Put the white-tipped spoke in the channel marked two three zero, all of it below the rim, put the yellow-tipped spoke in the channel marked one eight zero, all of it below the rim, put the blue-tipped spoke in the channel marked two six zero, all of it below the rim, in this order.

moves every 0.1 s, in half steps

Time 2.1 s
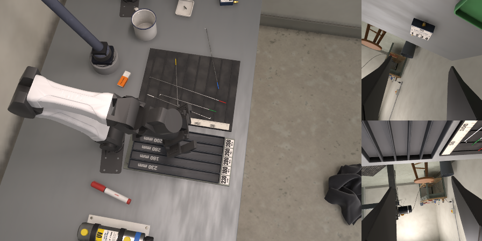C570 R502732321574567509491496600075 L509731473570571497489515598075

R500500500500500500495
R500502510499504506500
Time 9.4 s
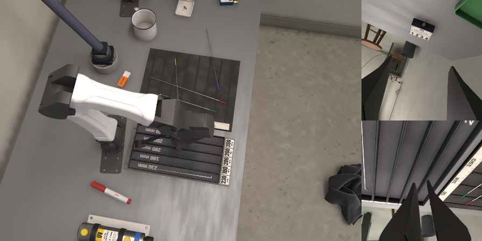C570 R498743325531594517463495593022 L509731473570571497489515598075

R493488619499424496500
R495492621501424494506
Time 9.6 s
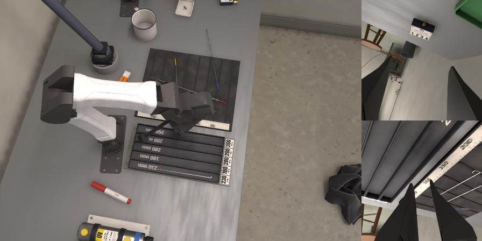C570 R497743336527593524441496581028 L509731473570571497489515598075

R495496621502424496500
R496502620500424497500
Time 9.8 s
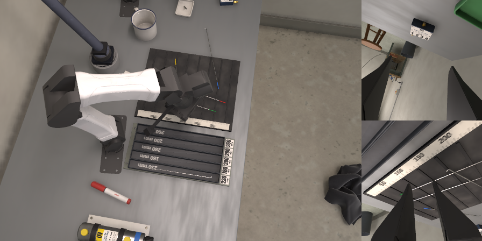C570 R496743348521593531422496563028 L509731473570571497489515598075

R495506618500424497500
R495510621500422497500
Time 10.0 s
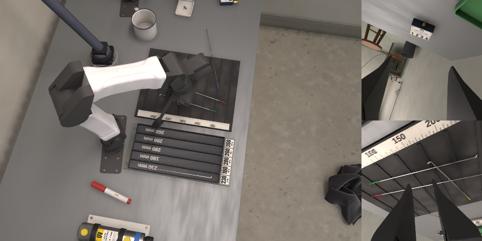C570 R495744360513593535409497541028 L509731473570571497489515598075

R494514616502424499500
R492518610502430499500
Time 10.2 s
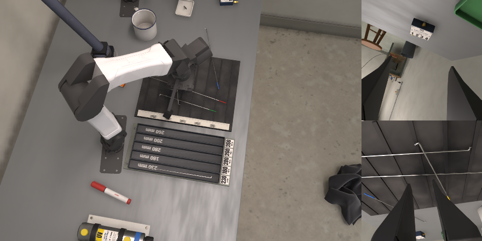C570 R495746371504593537401497517028 L509731473570571497489515598075

R493522588502452499500
R496522565502476499500
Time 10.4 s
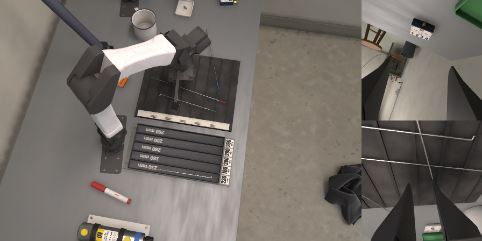C570 R494748378499593538400498503028 L509731473570571497489515598075

R499516536500490500500
R501506519
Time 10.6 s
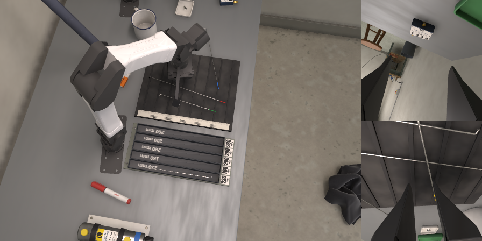C570 R494749381498593537400497501028 L509731473570571497489515598075

hold
hold
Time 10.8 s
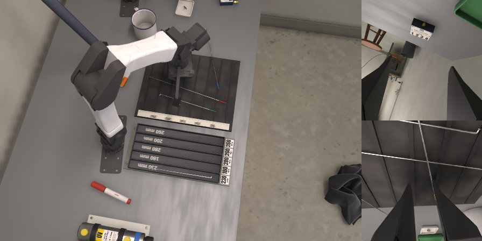C570 R494749381498593537400497501028 L509731473570571497489515598075

R495508506503500500488
R487518510
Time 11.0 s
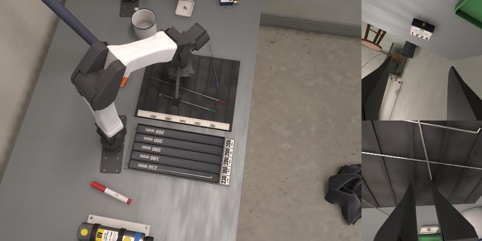C570 R493750382498592538400497501016 L509731473570571497489515598075

R482530509
R481536504501500502500
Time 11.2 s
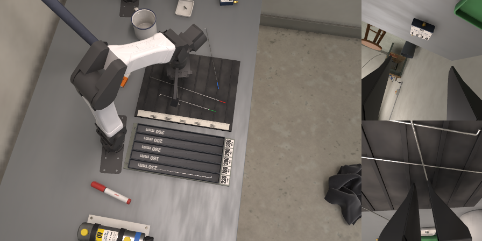C570 R492753383498592539400497501016 L509731473570571497489515598075

R487534500
R494532499
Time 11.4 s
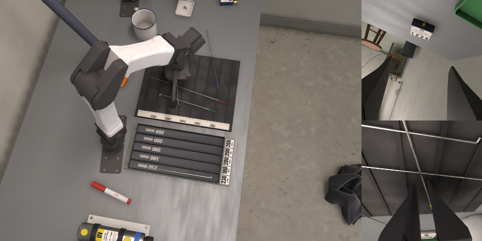C570 R491756383498592539400498501016 L509731473570571497489515598075

R497526500
R496522498
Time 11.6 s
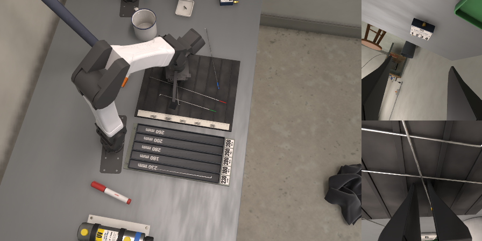C570 R491757383498592540400498501016 L509731473570571497489515598075

R494518499
R494518499500500503484
hold
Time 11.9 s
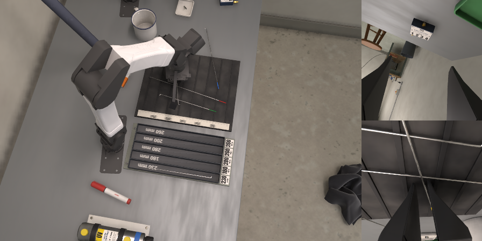C570 R491757383497592540400497501007 L509731473570571497489515598075

hold
hold
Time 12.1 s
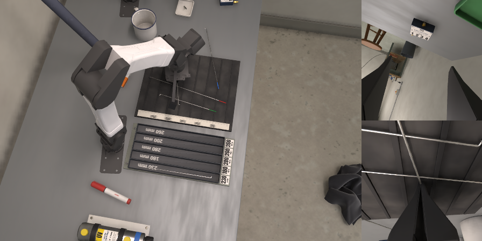C570 R491757383498592540400497501000 L509731473570571497489515598075

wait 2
R499498498
R499476496498504501500
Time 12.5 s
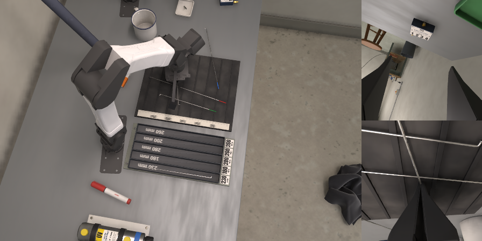C570 R490757382497592539400496501000 L509731473570571497489515598075

R503446478498528501500
R513422460500552497500
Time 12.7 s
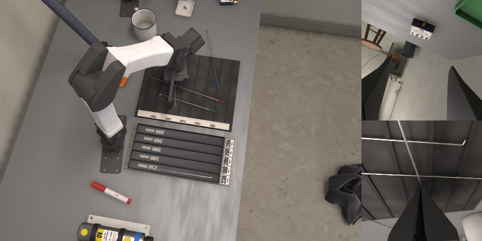C570 R490752379499593538401494513000 L509731473570571497489515598075

R521426435504568495500
R520448413502572496500
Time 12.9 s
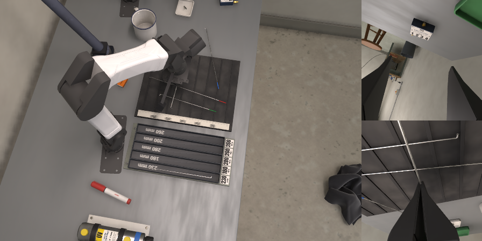C570 R493745372511592538407496536000 L509731473570571497489515598075

R517474398502572499500
R509490391500574503500
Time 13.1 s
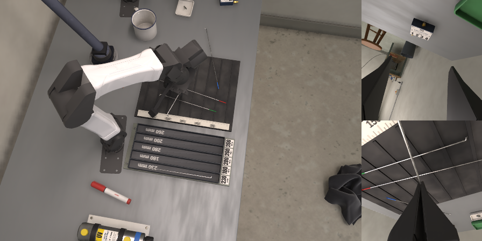C570 R495742362520592535418496557000 L509731473570571497489515598075

R507496385500576503500
R507498385500576503500
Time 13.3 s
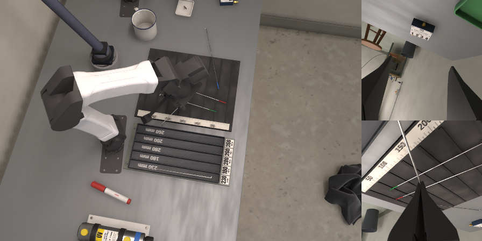C570 R496742351528592528436496576000 L509731473570571497489515598075

R508502390500574503500
R508506390500576503500
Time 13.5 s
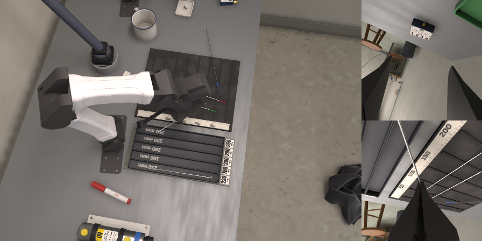C570 R497742340533592520457496590000 L509731473570571497489515598075

R508510390500574503500
R509514391501574502500
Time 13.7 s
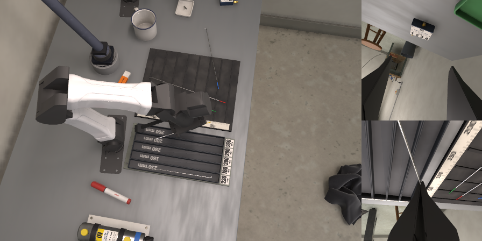C570 R498743329537592511481496598000 L509731473570571497489515598075

R510518396501572502500
R510524403501568502500
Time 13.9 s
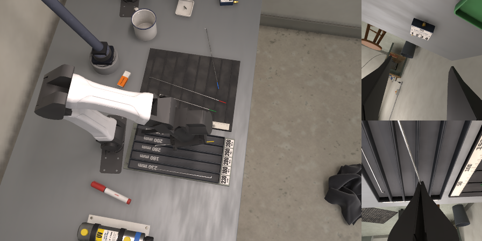C570 R500744319539592503505495600000 L509731473570571497489515598075

R506530421501548502500
R502530446501524502500
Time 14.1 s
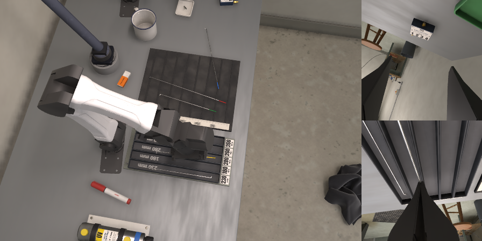C570 R501747311539592497519495598000 L509731473570571497489515598075

R500522470500510503500
hold
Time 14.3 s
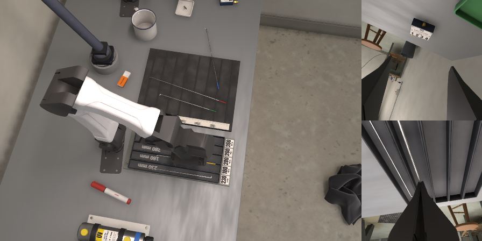C570 R501748309538592496521495598000 L509731473570571497489515598075

hold
R497506500
R497508500
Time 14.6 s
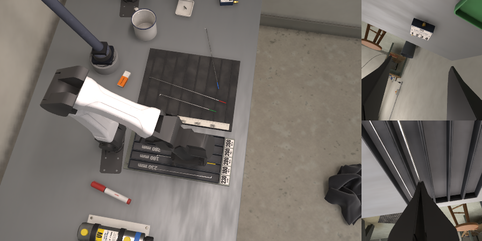C570 R501748309538592496522495598000 L509731473570571497489515598075

R497522500
R494536499
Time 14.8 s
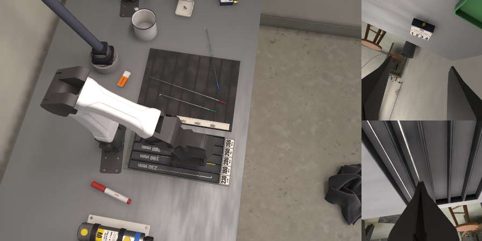C570 R501750309538592496522495598000 L509731473570571497489515598075

R494544499
R496540498
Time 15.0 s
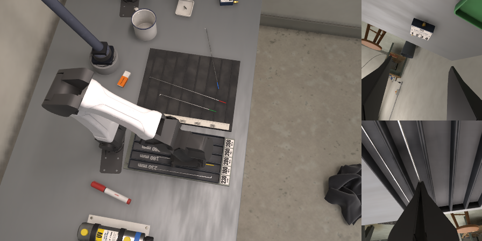C570 R500754309538592496522495598000 L509731473570571497489515598075

R498530497501500502500
R498520497
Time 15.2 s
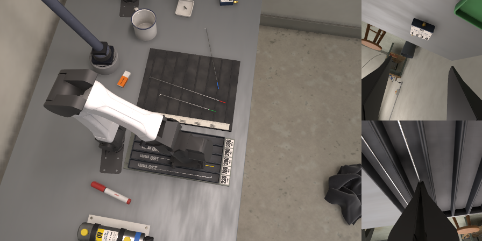C570 R500756309538592496522495597000 L509731473570571497489515598075

hold
hold
hold
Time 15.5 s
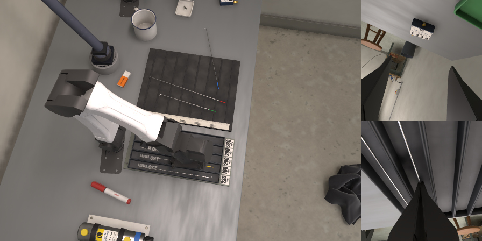C570 R500757308538592496522495597000 L509731473570571497489515598075

R497506502501500502510
R497506502501500502509
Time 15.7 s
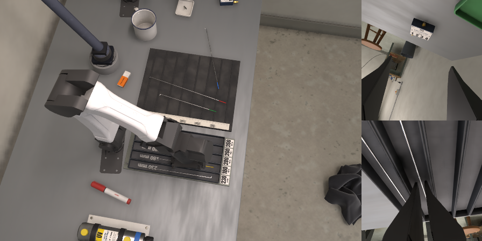C570 R500757309538592496522495597011 L509731473570571497489515598075

hold
hold
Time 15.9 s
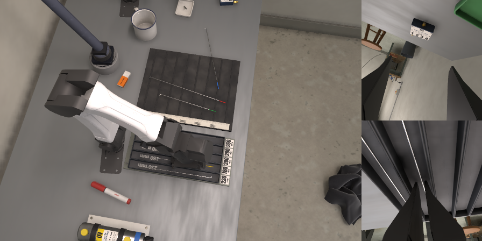C570 R500757309538592496522495597009 L509731473570571497489515598075

R496496501
R496476501
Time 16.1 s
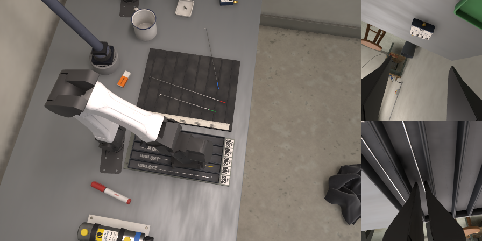C570 R500757309537593496522495597009 L509731473570571497489515598075

R499454516500488500500
R512432540499468496500
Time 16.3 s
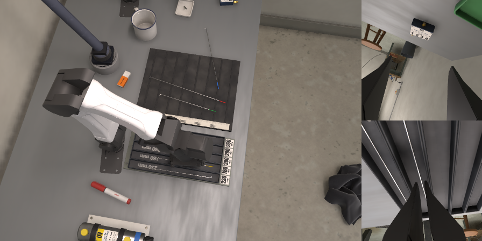C570 R499752311536593499517495598009 L509731473570571497489515598075

R522434571498452494500
R528452596498442494500
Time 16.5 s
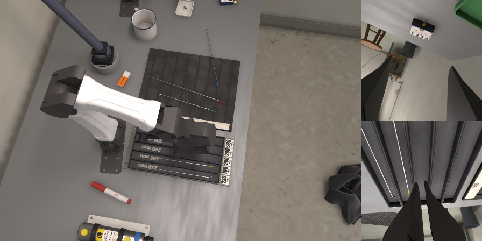C570 R502746319538593504499496600009 L509731473570571497489515598075

R529470610499438496506
R529482613500436497500
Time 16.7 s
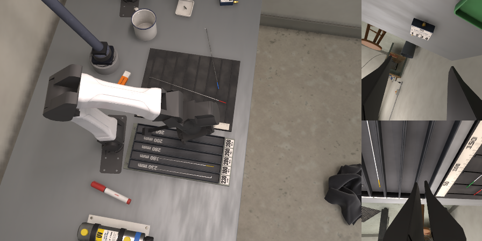C570 R505744330537592512478496598015 L509731473570571497489515598075

R528490616500436497513
R527496617500436497500
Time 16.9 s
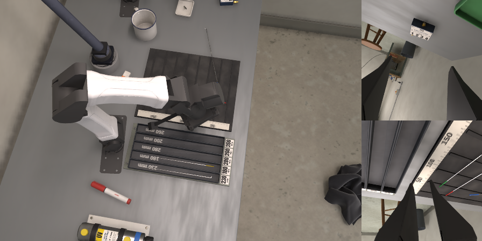C570 R507743341535592520458496591022 L509731473570571497489515598075

R527498617500436497506
R528500619500436497500
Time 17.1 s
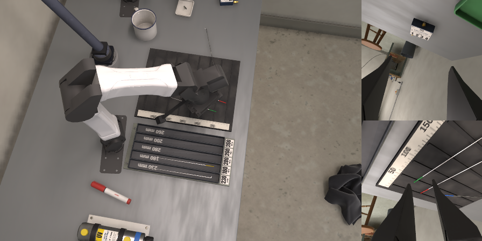C570 R510744352530592527439496579028 L509731473570571497489515598075

R528500619503436498500
R526502620503436498500
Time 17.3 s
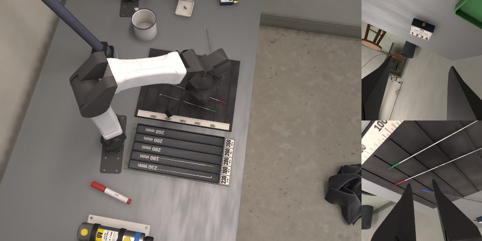C570 R513744364524591534424496565028 L509731473570571497489515598075

R525504621503436498500
R520506622502436499500
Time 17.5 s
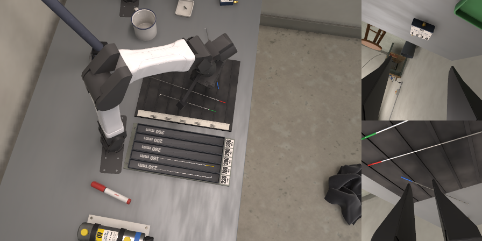C570 R515744376518590539412497547028 L509731473570571497489515598075

R519508620500436500500
R519510620500436500500
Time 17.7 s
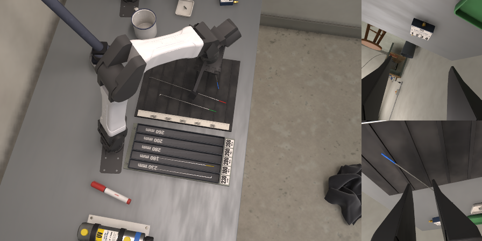C570 R518744388510590542404498527028 L509731473570571497489515598075

R518514616501436502500
R516518610501438502500
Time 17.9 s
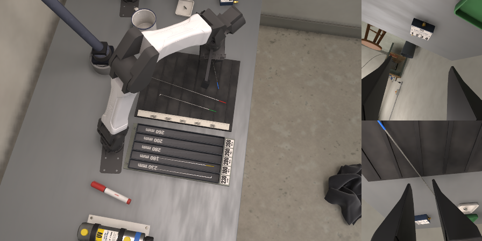C570 R520745399501590544400499506028 L509731473570571497489515598075

R513522595501452502500
R509526570500474503500
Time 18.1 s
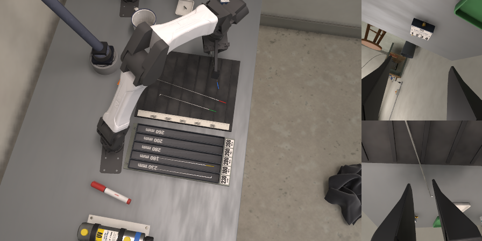C570 R522747407496589545400499492028 L509731473570571497489515598075

R503524545
hold
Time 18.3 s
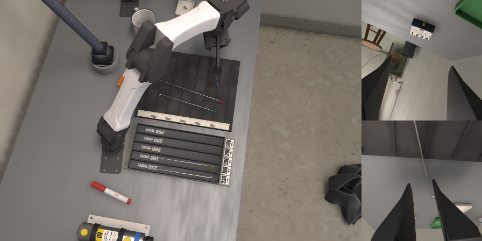C570 R523749411494589544401499490028 L509731473570571497489515598075

hold
R495506504
hold
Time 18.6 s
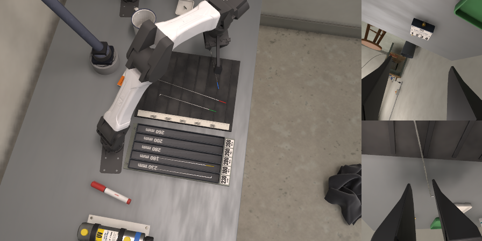C570 R523749411494589544401499489028 L509731473570571497489515598075

R495512504500500503494
R491524504
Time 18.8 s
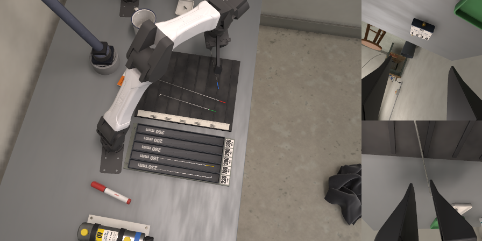C570 R523749412495589545401499490022 L509731473570571497489515598075

R488538504501502504500
R486548501
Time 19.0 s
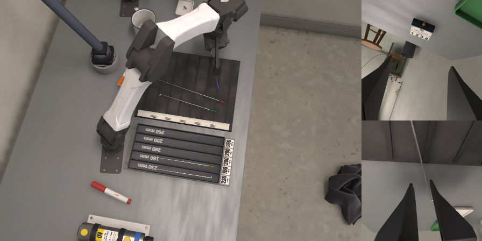C570 R522753412494589545400498490022 L509731473570571497489515598075

R488544501501502504500
R492536503
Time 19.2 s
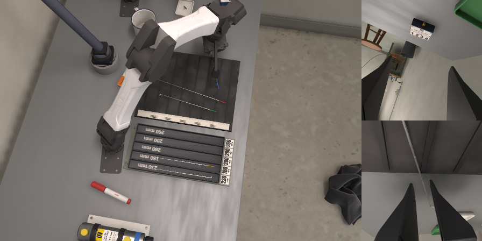C570 R521756412494589545400498491022 L509731473570571497489515598075

R494530502
R494528502
